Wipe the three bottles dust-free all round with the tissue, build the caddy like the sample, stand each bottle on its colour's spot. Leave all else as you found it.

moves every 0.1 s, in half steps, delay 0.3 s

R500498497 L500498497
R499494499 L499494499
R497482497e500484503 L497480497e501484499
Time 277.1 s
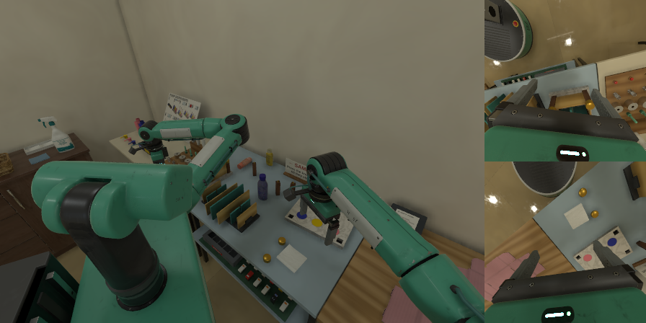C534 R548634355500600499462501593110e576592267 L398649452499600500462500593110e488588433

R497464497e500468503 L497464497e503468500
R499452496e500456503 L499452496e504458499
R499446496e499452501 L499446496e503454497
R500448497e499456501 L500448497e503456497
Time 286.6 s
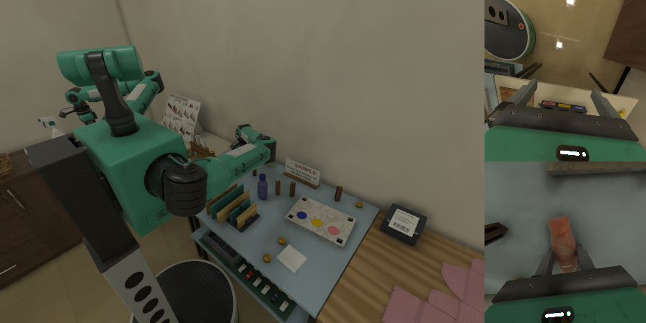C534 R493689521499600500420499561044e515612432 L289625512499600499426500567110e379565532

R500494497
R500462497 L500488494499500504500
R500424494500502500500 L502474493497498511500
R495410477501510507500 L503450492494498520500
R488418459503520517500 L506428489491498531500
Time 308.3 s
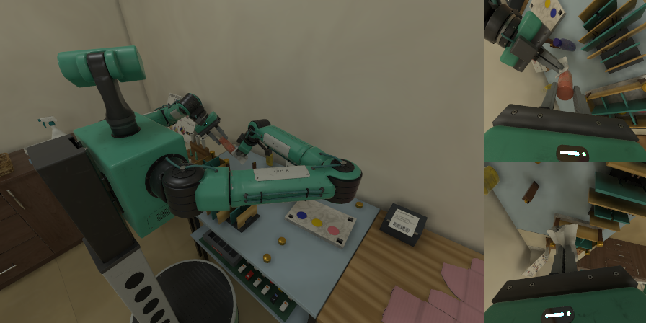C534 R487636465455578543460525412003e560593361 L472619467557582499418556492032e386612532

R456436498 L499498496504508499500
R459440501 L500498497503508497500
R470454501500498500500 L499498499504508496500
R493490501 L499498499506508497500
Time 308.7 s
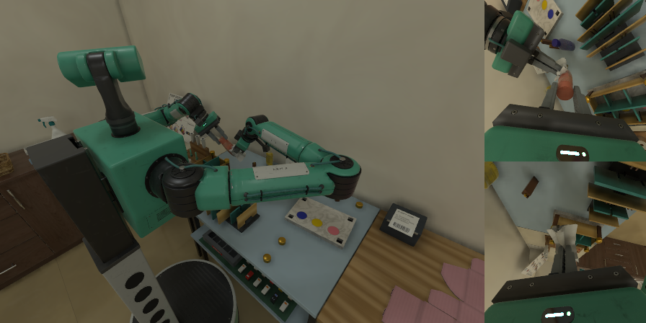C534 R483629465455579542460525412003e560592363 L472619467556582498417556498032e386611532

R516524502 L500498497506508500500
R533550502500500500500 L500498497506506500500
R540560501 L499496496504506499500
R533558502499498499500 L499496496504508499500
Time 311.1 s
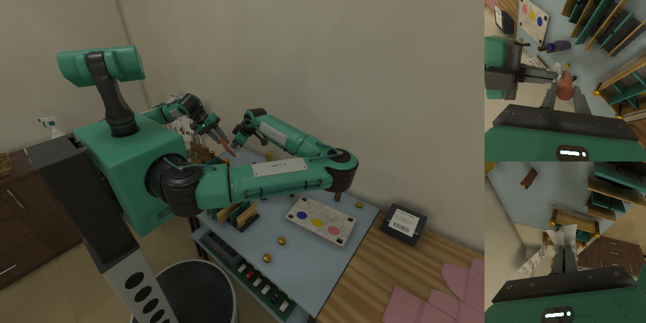C534 R483627466453579539463523410003e559589367 L472619467557582498421555528032e385608533

R493492501 L499496499504510496500
R476456504499500499500 L499496499504508496500
R460436502 L500496497506508497500
R455436499500498500500 L500498497504510499500
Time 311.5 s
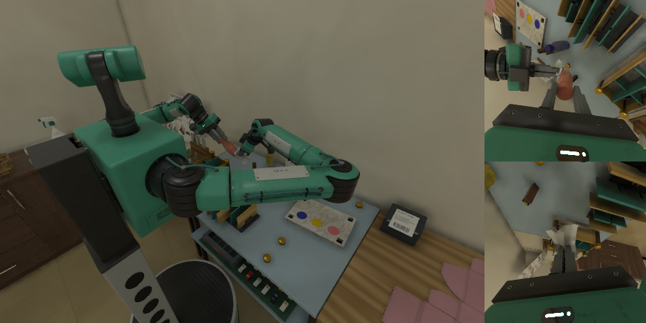C534 R489636466453580538464522409003e559595363 L472619467557582498423553535032e384607533

R459446495 L501498496503510497500
R475470497499498501500 L500498497506510497500
R501504501 L500498497507510499500
R525534503500498500500 L500498497506510497500
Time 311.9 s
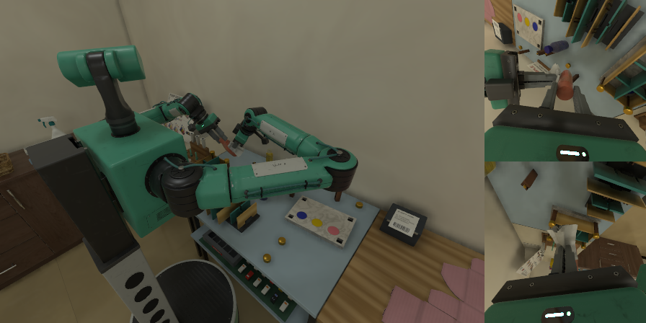C534 R482624466453580537465522409003e559589368 L472619467557582498426552542032e384606533

R538554502500498500500e502524484 L501496496506510497500
R535562499e502530482 L500496497506510497500
R525558498499500499500e500532489 L499494496506510497500
R511534497499498499500e500518497 L499494496506510497500
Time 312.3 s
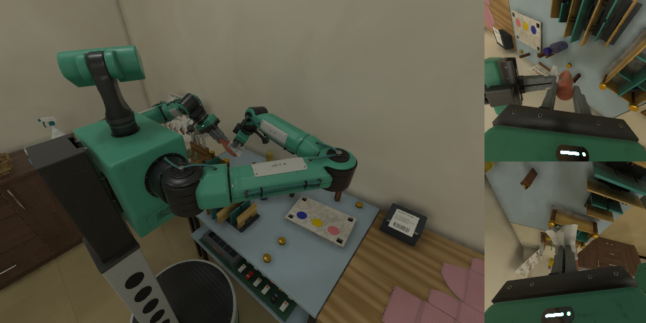C534 R484627466452580536466521408003e559589368 L472620467557582498429550550032e384606533

R493492498 L500496497507512496500
R476456501 L500496497507512496500
R460436502500498500500 L500496497504510496500
R455434499499498501500 L500498497504512496500
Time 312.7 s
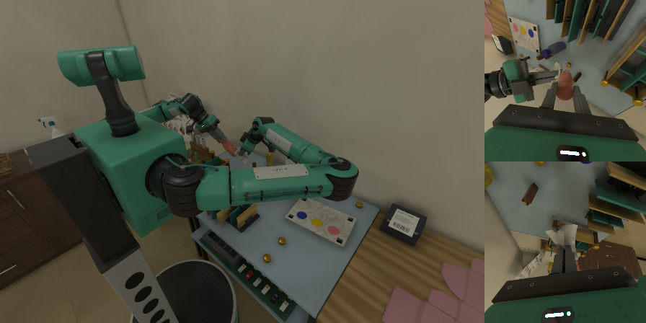C534 R489636466452580534467520408003e559594365 L472619467556583498433547557032e384605534

R458446497499498501500 L500498497506512497500
R473472495 L500498497506512497500
R501504499500498500500 L500496497507512499500
R525534500 L500496497509512497500
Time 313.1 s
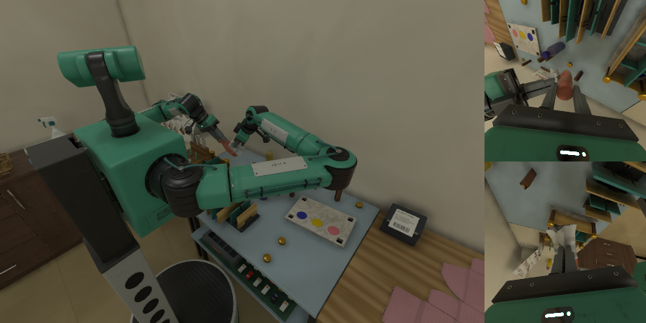C534 R482624466451581533468519407003e559589369 L472619467557582498438544565032e383604534

R538556499497498500500 L501496496509512497500
R537564498 L501496496507512499500
R525558498499498499500 L501496496507512496500
R509532497 L499496496507512496500
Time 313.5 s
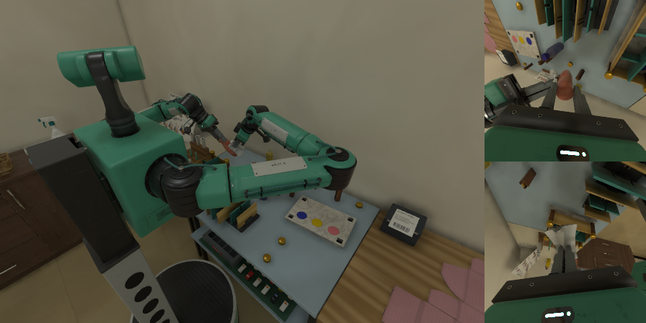C534 R484626466451581532469519407003e559589369 L471619467557582498444541572032e383604534

R492492500 L499494496507514496500
R477456500499498499500 L499496496507514496500
R462436501 L499498496507514496500
R455436499499498501500e495464530 L500498497507514496500
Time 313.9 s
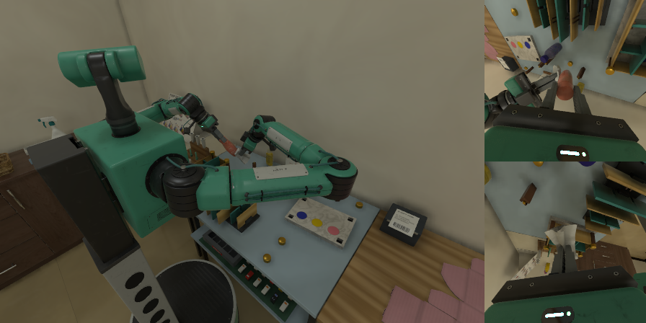C534 R489636466450581531471517406003e559595366 L472619467556583499450535579032e383603534

R456446498e495468527 L501496496506514497500e493500501
R472472497499498501500e497486517 L501498496507514499500
R500506497e499506504 L501498496509514497500
R525534498500496500500 L503496497509514497500
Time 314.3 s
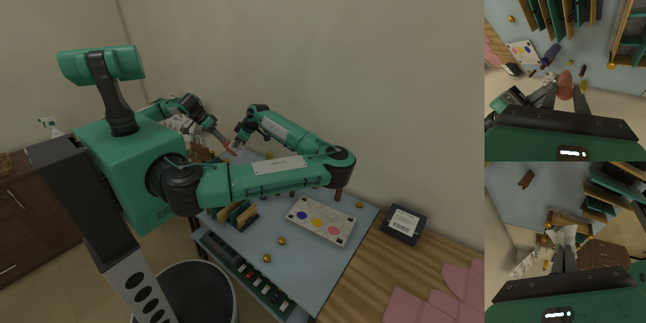C534 R482623466450582529472516405003e559589370 L471619467557582498458531586032e382602534

R537558495 L501496496509514497500
R535564496497498500500 L500494497509514497500
R525560498 L500494497510514496500
R510534499499498499500 L500496497510514496500
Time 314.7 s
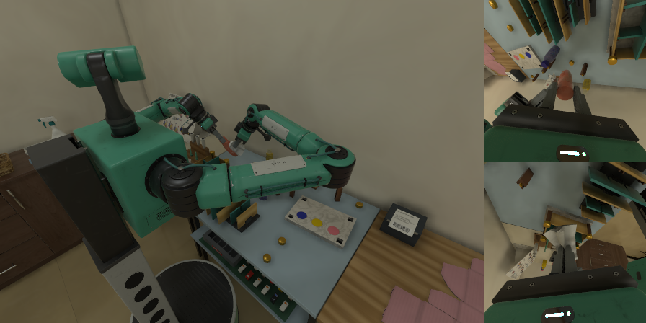C534 R484626465449582527474516405003e558588370 L472620467556582498467525591032e382601534

R492492497 L500496497509514494500
R475456497500498500500 L499496496509514497500
R459436498 L499496496509516497500
R453436501497498500500 L500498497507516496500
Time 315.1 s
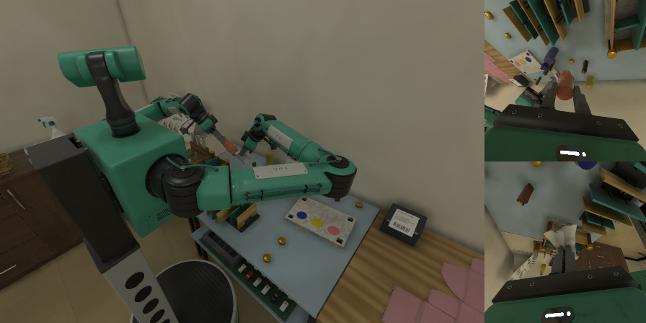C534 R490636465449582525475514404003e559594367 L472619467557582499476518596032e382600535

R455446502 L501498499507514496500
R470470501499496501500 L501496499509514497500
R499504496 L503496497510514496500
R516522493500498500500 L501496496509512497500
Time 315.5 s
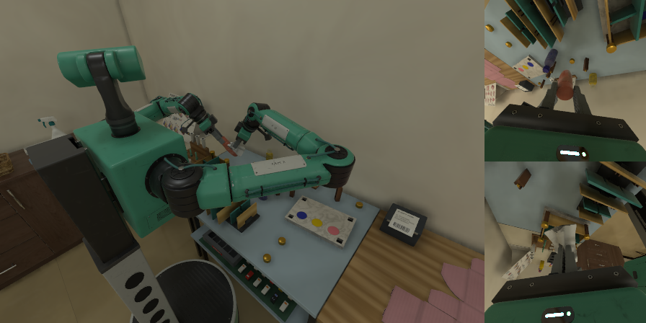C534 R482623465449583524476513404003e558589371 L471619467557582498487511598032e382599535

L501496496
R501504499
hold
hold
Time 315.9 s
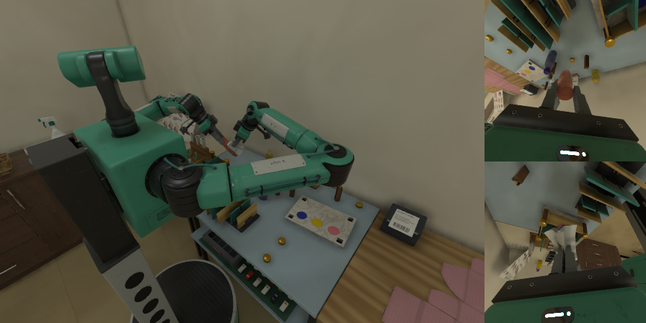C534 R483624464448582522478512403003e558588372 L472619467557582498496505600032e381598535

hold
hold
hold
hold
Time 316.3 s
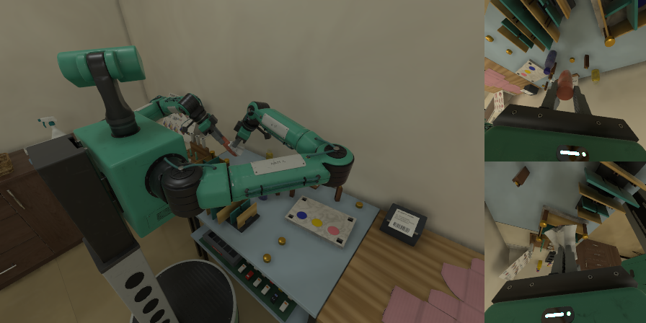C534 R483624464448583522478512403003e558588372 L472619467557582498496505600032e381598535

R499506499
R514530497 L500496497503506497500
R531556498500498500500 L500496497509512497500
R531562498497498500500 L501494496509514497500
R520550500 L501494496507514496500e490492501
R499510499499498499500 L500494497507514496500
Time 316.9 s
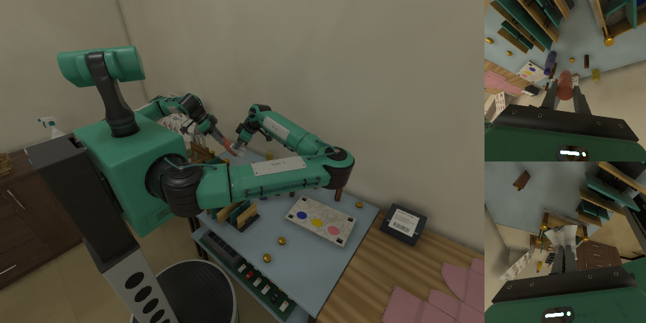C534 R485628464448583522478512403003e558590371 L471620467556583498499503600032e381598535

R479468495 L499496499510512496500
R463440497500498500500 L499498499510512496500
R453430498 L501498499507514496500
R453438504499498501500 L501496499507514496500
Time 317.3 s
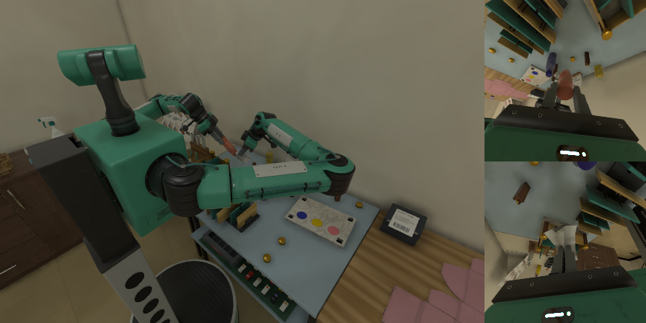C534 R489635464448583520480511403003e559594369 L472619467556583498509496599032e381596535

R462456506497498500500 L499496499509512497500
R487492501 L500496497509512497500
R517526492500498500500 L501498499509512497500
R536554488 L503496497509512497500
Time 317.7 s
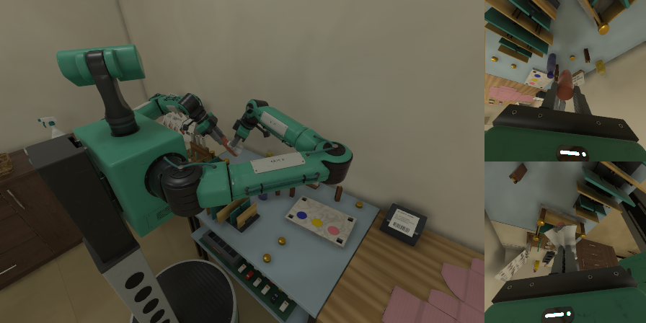C534 R480622465448583519481510402003e558588374 L472619467557582498519490598032e380595535

R540568492499498501500 L501496496507512499500
R533566499497498500500 L500496497507510499500
R520552503499498499500 L499496499509510497500
R499510499 L499496499507512496500
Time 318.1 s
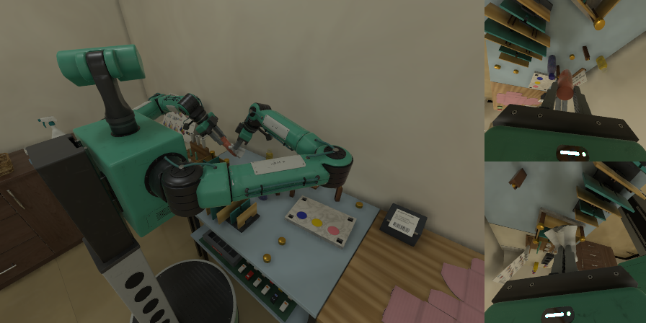C534 R485628464447583518482509402003e558590372 L472619467557582498528483595032e380595535

R480468494499498499500 L500496497507512496500
R463440497 L500496497507512499500
R453432501e494460531 L500498497506510497500e497502500
R457440505500498500500 L500498497507510496500
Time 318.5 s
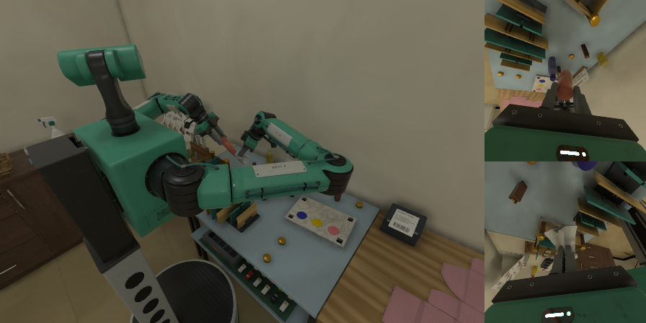C534 R488635464447583516483508402003e558595370 L472619467557582498536478591032e380594535

R466458508499498501500 L500498497507510496500
R490492501499498501500 L501496499506510497500
R514528492 L501498499507510499500
R533554491 L501496496507510499500
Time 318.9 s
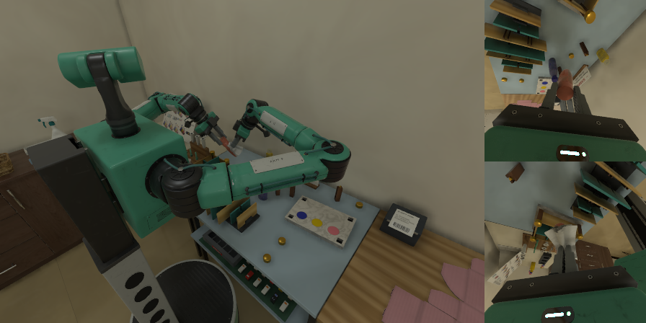C534 R480622464447584515485508401003e557588376 L471619467557582498543472586032e380593535

R537564495500498500500 L501496496506510497500
R530560499499498499500 L500496497506510497500
R518546505 L499496499506508497500
R500508500499498499500 L499496499506508497500
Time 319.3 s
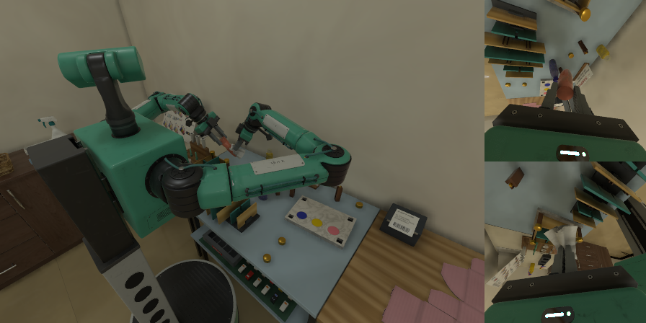C534 R485629464446583514486507401003e558590374 L472619467557582498549468581032e380592535

R482470495 L500496497506510497500
R466444497 L500496497506510497500
R456436501 L500498497506508497500
R457442505499498501500 L500498500506508497500
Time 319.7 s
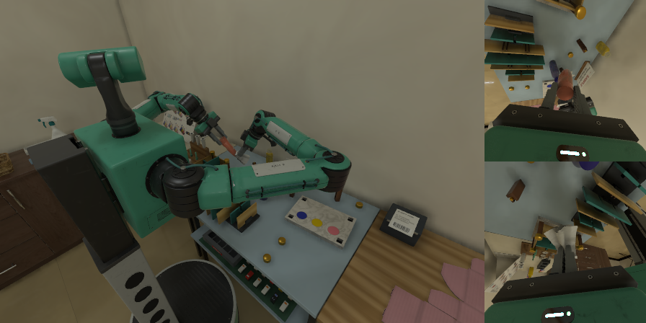C534 R488635464446584512487506401003e558594373 L472619467557582498554464576032e380592535

R467456507 L501498499506508497500
R490492501 L501498499506508497500
R514526495500498500500 L500498497506508497500
R530552493 L501496496504508499500
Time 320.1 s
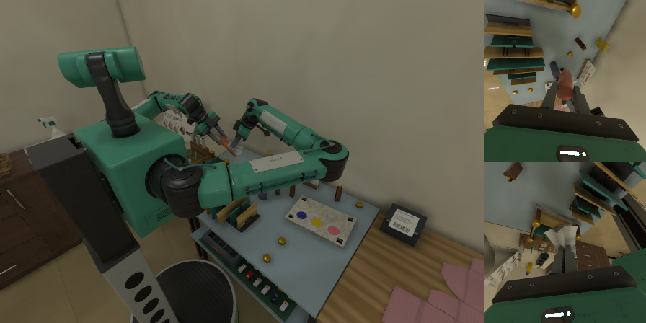C534 R480623465446584511488505401003e557588378 L472619467557582498559461570032e380591535

R535562496 L500496497504508499500
R530560499499500499500 L501496499506508497500
R520546500499498499500 L500496500506508497500
R500508500 L499496499506508497500
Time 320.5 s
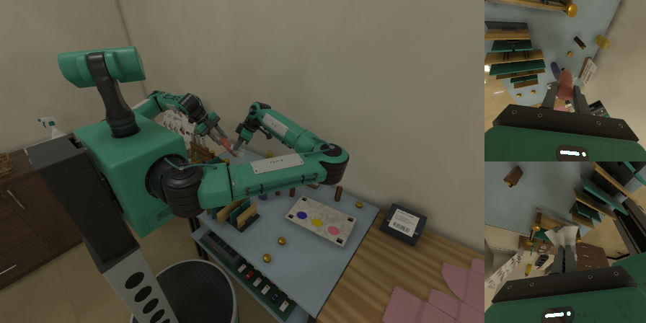C534 R484630464446583510489505401003e557591377 L472619467556583498564458565032e380591535

R482470498 L499496499504508496500
R466444499 L499496499504506496500
R456436501499498501500 L500498497506506497500
R459440504 L500498497506508497500
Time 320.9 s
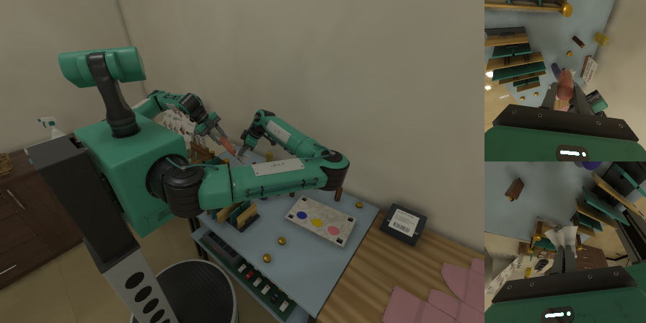C534 R488635465446584509490504401003e557595375 L472619467556583498568456559032e379590535

R469456505 L501498499506508497500
R490492501 L501498499504508499500
R513526496500498500500e501510496 L501496499504508499500
R531550495 L503496497506506497500
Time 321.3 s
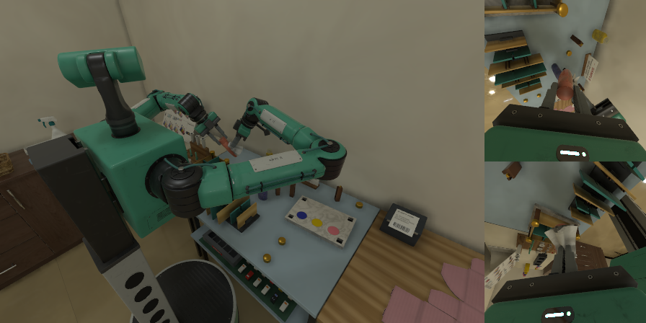C534 R480623465446584508490503401003e556589380 L471619467557582498570453553032e379590535

R537562495499500499500 L501498496506506497500
R531562498 L500498497506508497500
R520546500499498499500 L499496499504508496500
R501508501 L499494499504508496500
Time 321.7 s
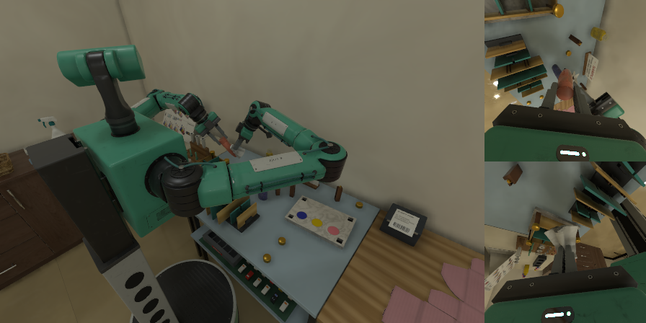C534 R484630465446584507491503400003e556590379 L472619467557582498573451547032e379589535

R482470501 L500496497504508499500
R466444502500498500500 L500498497504506499500
R458436502 L500498497504506496500
R460442502 L501496499504508496500
